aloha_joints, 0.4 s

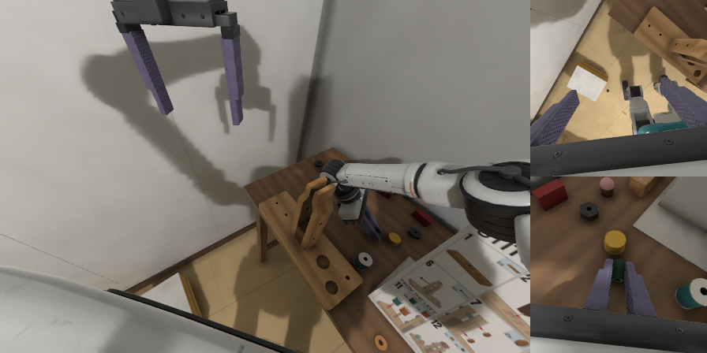R joints 84 4 -129 57 -90 96 -21, 487 -250 19, -17 -69 -70, -97 24 0, 19. L joints 148 38 -122 96 -47 95 -132, 407 209 406, 0 0 -100, 0 -100 0, 128. Torso joints 390. Base. Head 15 47. Camera 147 21 559, 66 18 -73, 26 -97 0
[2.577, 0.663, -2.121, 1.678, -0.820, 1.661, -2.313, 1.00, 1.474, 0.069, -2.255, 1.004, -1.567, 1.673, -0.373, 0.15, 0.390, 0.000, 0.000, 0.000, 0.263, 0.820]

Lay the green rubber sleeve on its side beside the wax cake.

[2.577, 0.663, -2.121, 1.678, -0.820, 1.662, -2.312, 1.00, 1.473, 0.070, -2.256, 1.005, -1.567, 1.671, -0.372, 0.26, 0.390, 0.000, 0.000, 0.000, 0.262, 0.820]
